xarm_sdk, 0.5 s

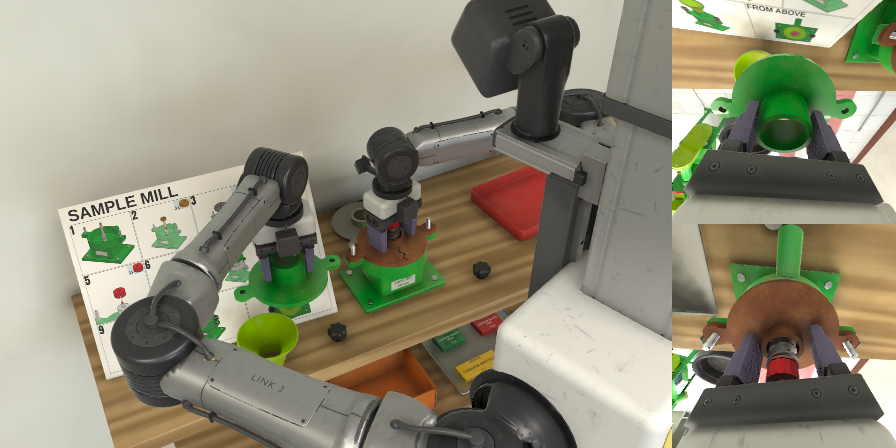R 528 -183 116, 0 0 -100, -7 -100 0, 60. L 533 59 203, 0 0 -100, -48 -88 0, 57. Base. Camera -194 603 1026, 57 -52 -64, -70 -72 -5
right.set_servo_cartesian([528.0, -183.3, 116.3, -179.8, 0.2, -3.9])
right.set_gripper_position(545)
left.set_servo_cartesian([532.5, 59.2, 203.4, 180.0, 0.0, -28.8])
left.set_gripper_position(515)
base.move(0.0, 0.0, 0.0)

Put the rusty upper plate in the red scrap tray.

right.set_servo_cartesian([528.4, -182.8, 116.1, -179.8, 0.2, -3.9])
right.set_gripper_position(183)
left.set_servo_cartesian([532.6, 59.3, 204.6, 180.0, 0.0, -28.8])
left.set_gripper_position(425)
base.move(0.0, -0.1, 0.0)
